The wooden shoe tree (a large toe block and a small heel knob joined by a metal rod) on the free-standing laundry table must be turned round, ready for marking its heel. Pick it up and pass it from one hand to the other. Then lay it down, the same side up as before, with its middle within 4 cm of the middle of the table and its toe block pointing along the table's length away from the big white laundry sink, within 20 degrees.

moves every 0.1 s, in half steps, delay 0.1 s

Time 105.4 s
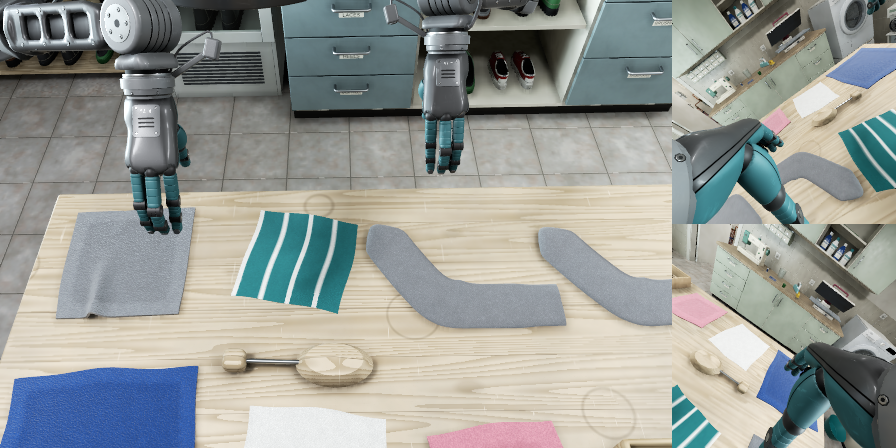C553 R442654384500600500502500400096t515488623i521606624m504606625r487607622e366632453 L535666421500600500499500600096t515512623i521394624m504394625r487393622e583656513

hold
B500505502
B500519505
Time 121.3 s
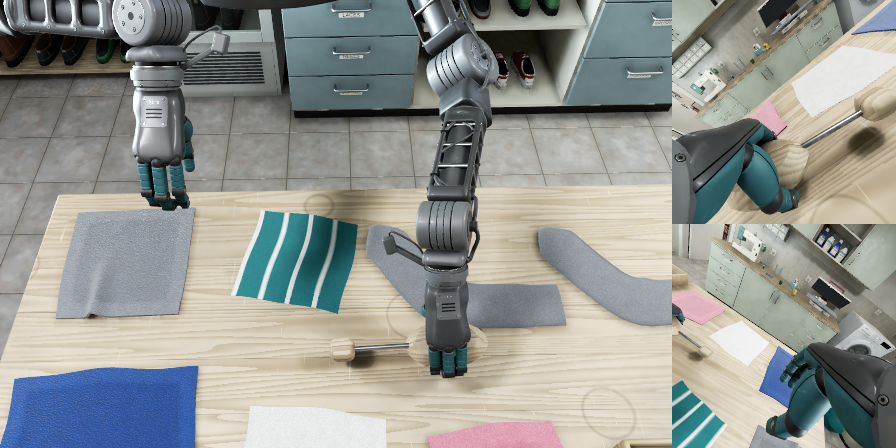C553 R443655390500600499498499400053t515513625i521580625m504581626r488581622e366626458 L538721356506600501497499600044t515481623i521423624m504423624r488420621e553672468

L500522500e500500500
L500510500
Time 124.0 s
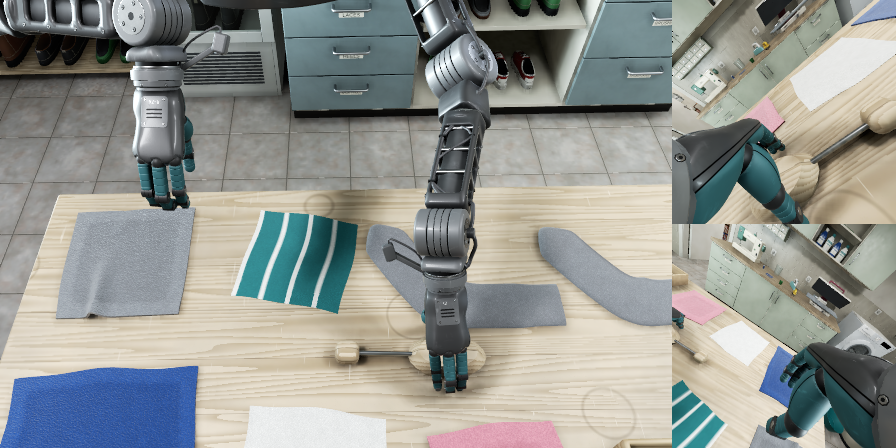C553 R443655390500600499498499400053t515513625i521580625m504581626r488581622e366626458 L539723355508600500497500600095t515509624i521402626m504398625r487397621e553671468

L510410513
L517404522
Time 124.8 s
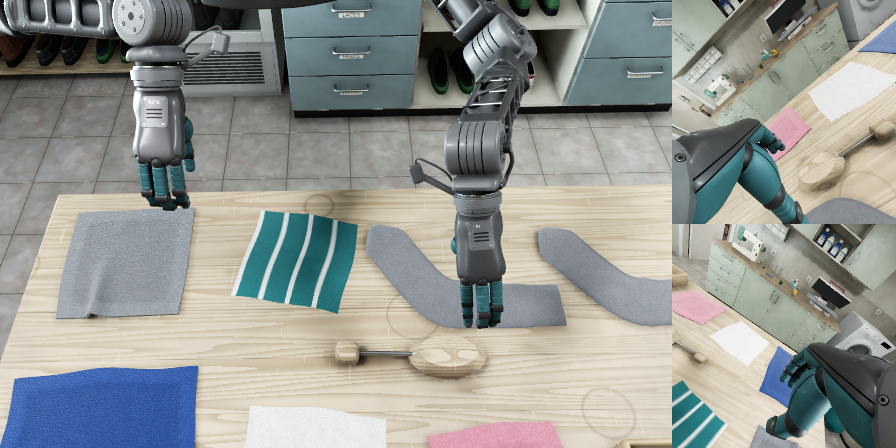C553 R443655389500600499498499400053t515513625i521580625m504581626r488581622e366626458 L548691369509600500497500600094t515509624i521402627m504398625r487397621e571667476

L512490516
hold
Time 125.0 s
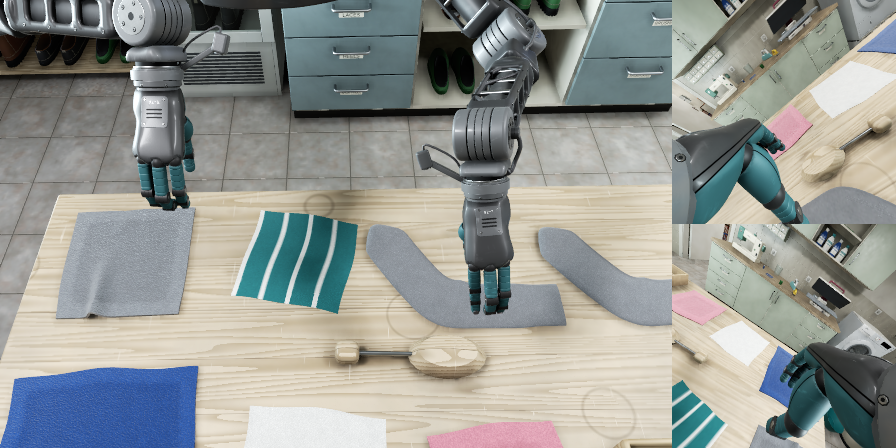C553 R443655390500600499498499400053t515513625i521580625m504581626r488581622e366626458 L550689372509600500497500600094t515509624i521402627m504398625r487397621e575666479

L500500500
hold
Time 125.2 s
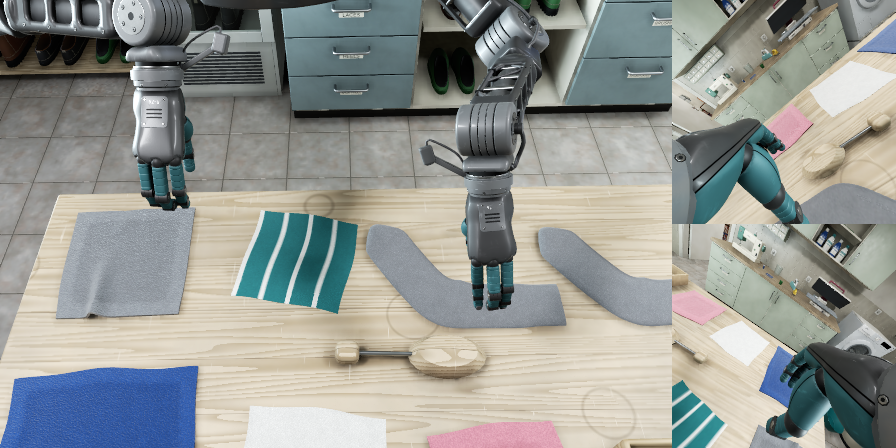C553 R443655390500600499498499400053t515513625i521580625m504581626r488581622e366626458 L551689373508600500497500600094t515509624i521402627m504398625r487397621e576666479

hold
L500500500500498500500
hold
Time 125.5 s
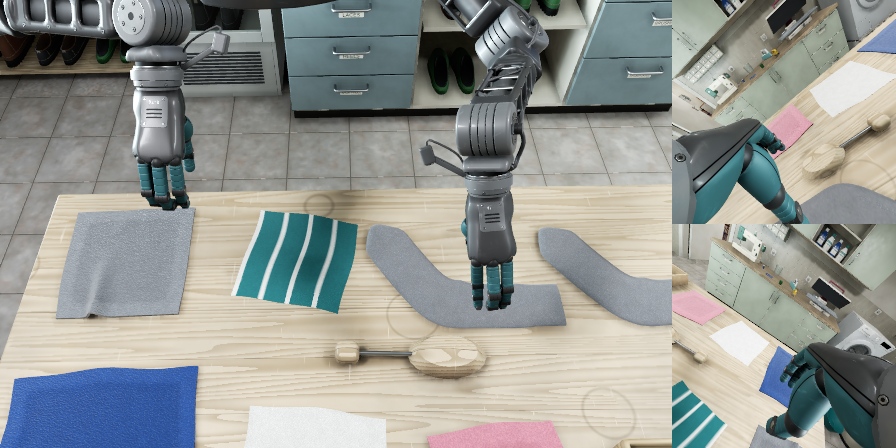C553 R443655389500600499498499400053t515513625i521580625m504581626r488581622e366626458 L551688373508600500497500600094t515509624i521402627m504398625r487397621e576666479

hold
hold
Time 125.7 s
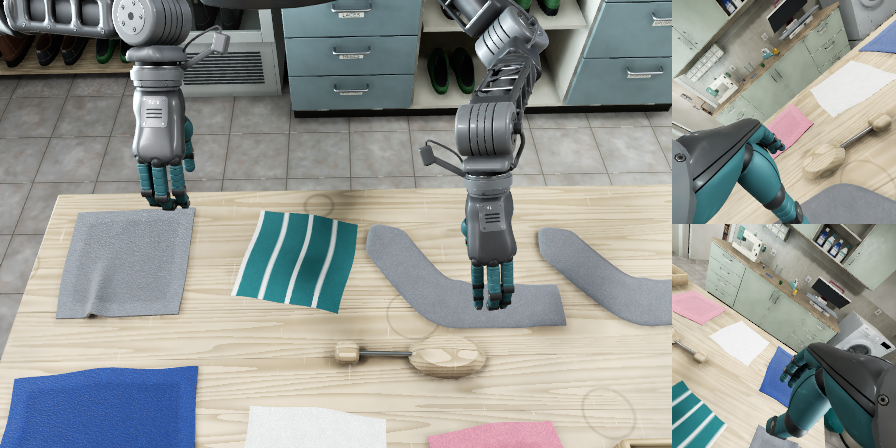C553 R443655389500600499498499400053t515513625i521580625m504581626r488581622e366626458 L551688373508600500496500600094t515509624i521402627m504398625r487397621e576666479

hold
hold
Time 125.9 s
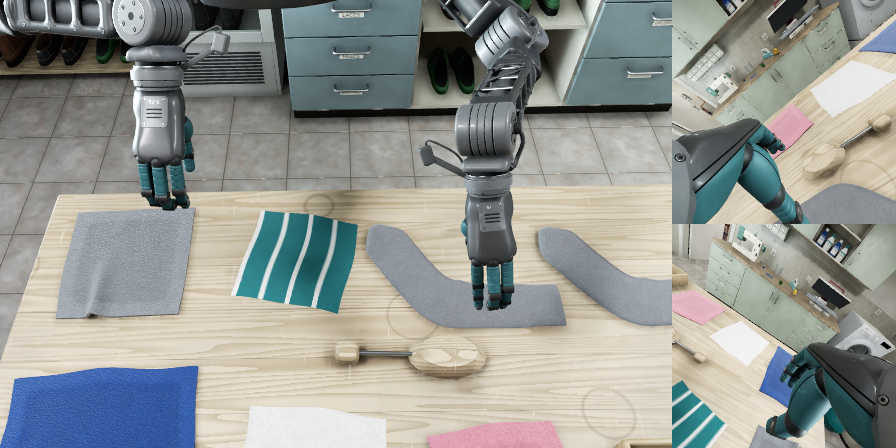C553 R443655389500600499498499400053t515513625i521580625m504581626r488581622e366626458 L551688373508600500496500600094t515509624i521402627m504398625r487397621e576666479

hold
hold
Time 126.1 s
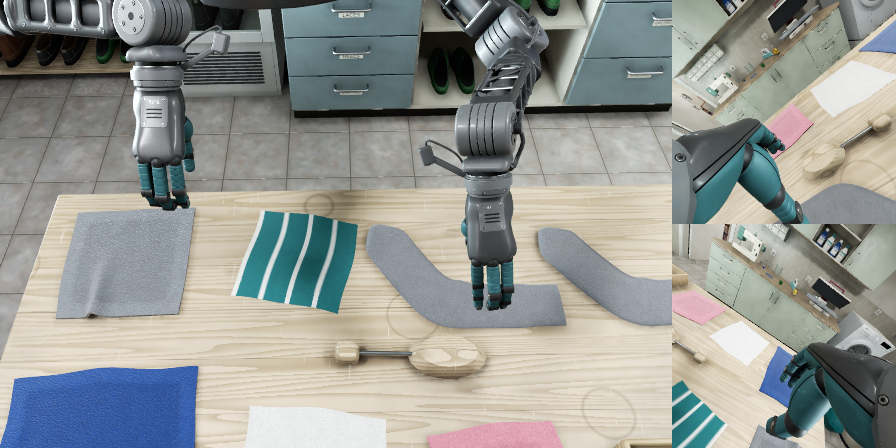C553 R443655389500600499498499400053t515513625i521580625m504581626r488581622e366626458 L551688373508600500496500600094t515509624i521402627m504398625r487397621e576666479

hold
hold
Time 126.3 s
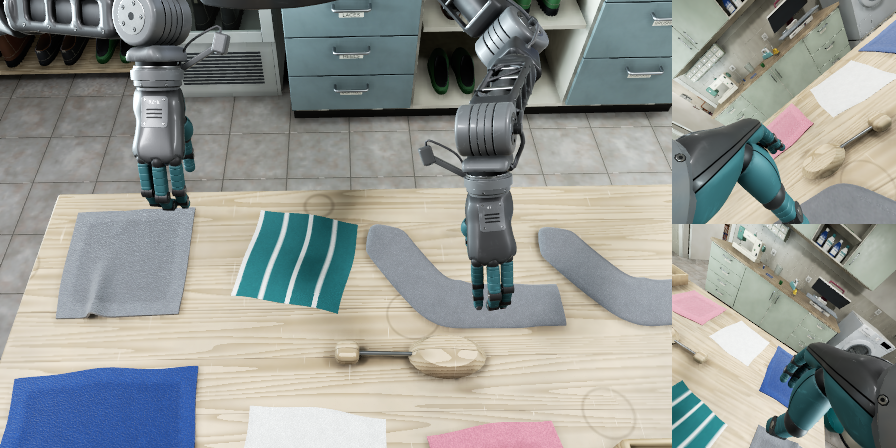C553 R443655389500600499498499400053t515513625i521580625m504581626r488581622e366626458 L551688373508600500496500600094t515509624i521402627m504398625r487397621e576666479

done
